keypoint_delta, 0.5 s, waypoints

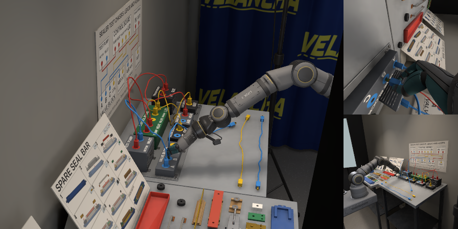R 24 899 1528, -66 61 44, -51 7 -86, 4, tips 13 28 104, 14 50 105, 5 38 53. Base. Camera 969, 2 44 90, 100 -3 0

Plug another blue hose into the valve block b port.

R500503500498501497503500505t500510497i501490497m500500500 B500500500
